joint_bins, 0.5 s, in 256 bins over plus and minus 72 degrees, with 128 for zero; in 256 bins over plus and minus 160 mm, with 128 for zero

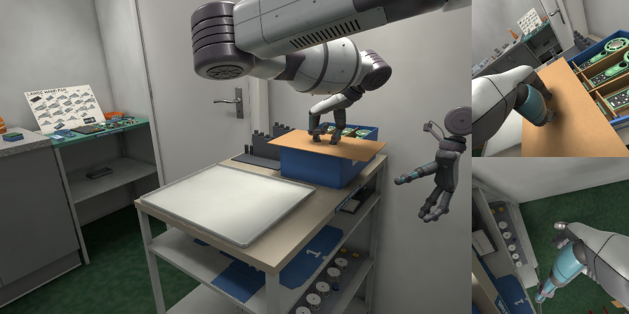R joints -17 13 -5 137 26 -97 142, 302 -120 789, 39 72 -58, -41 -42 -81, 119, tips 21 -14 152, 30 130 154, 6 130 155. L joints 91 31 -104 128 35 -99 118, 528 12 951, 3 1 -100, -95 -30 -3, 10, tips 21 -36 153, 23 -79 154, 9 -54 89. Torso joints 540. Base. Camera -59 763 1237, 78 -53 -33, -58 -81 -7

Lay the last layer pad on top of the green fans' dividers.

128 128 128 128 128 128 128 255 128 128 128 128 128 128 128 128 128 135 132 126 130 126 147 105 0 128 127 128 128 129 128 128 128 123 128 128 128 128
